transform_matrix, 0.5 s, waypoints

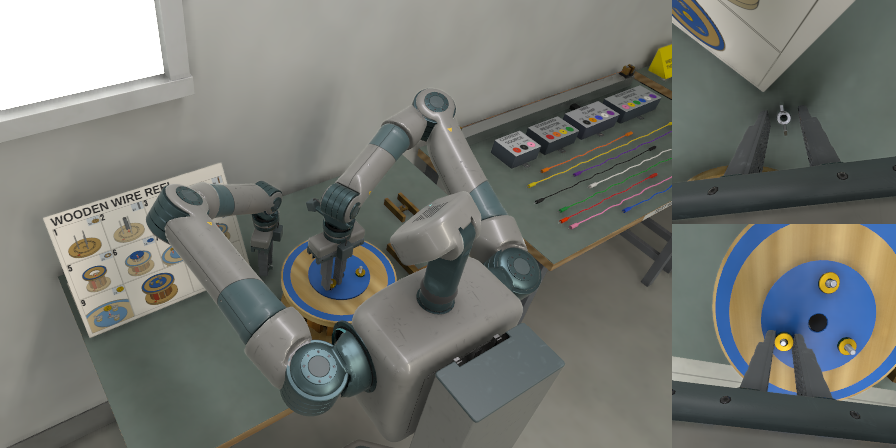R 373 -5 1026, 0 0 -100, 4 -100 0, 24. L 621 47 867, 0 0 -100, 74 -67 0, 39. Base. Camera -363 559 2115, 57 -43 -69, -54 -84 8
right matrix: 0.999 0.037 0.001 0.373 0.037 -0.999 0.000 -0.005 0.001 0.000 -1.000 1.026; gripper: 0.024
left matrix: 0.675 0.738 -0.002 0.621 0.738 -0.675 -0.002 0.047 -0.002 0.000 -1.000 0.867; gripper: 0.039
base: 0.000 0.000 0.000

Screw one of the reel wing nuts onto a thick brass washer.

right matrix: 0.999 0.037 0.002 0.373 0.037 -0.999 0.000 -0.005 0.002 0.000 -1.000 1.013; gripper: 0.012
left matrix: 0.676 0.737 -0.002 0.621 0.737 -0.676 -0.002 0.047 -0.003 0.000 -1.000 0.864; gripper: 0.008
